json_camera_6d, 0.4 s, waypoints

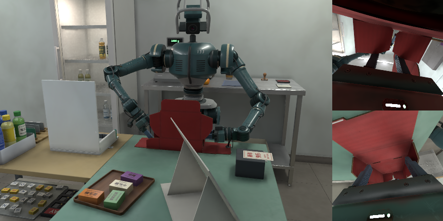R -53 136 1484, 63 77 7, 23 -27 94, 93. L 169 120 1423, -97 4 22, -21 24 -95, 44. Base. Camera 559, -1 -96 -26
{"right": {"position": [-0.053, 0.136, 1.484], "rotation": [-0.741, 0.576, 0.345, 0.228, -0.267, 0.936], "gripper": 0.093}, "left": {"position": [0.169, 0.120, 1.423], "rotation": [0.090, 0.970, 0.227, -0.209, 0.241, -0.948], "gripper": 0.044}, "base": [0.000, 0.000, 0.000]}

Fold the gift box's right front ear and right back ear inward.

{"right": {"position": [-0.112, 0.131, 1.513], "rotation": [-0.553, 0.706, 0.442, 0.377, -0.261, 0.889], "gripper": 0.110}, "left": {"position": [0.168, 0.131, 1.428], "rotation": [0.100, 0.971, 0.218, -0.206, 0.235, -0.950], "gripper": 0.044}, "base": [0.000, 0.000, 0.000]}
